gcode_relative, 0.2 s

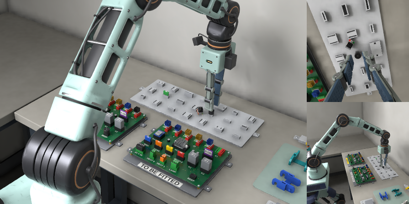R 608 23 52, 0 -1 -100, 100 5 0, 25. Base. Camera -336 -493 749, 66 51 -55, 63 -78 3

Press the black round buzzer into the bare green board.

G91 G1 X0.2 Y0.1 Z-3.5
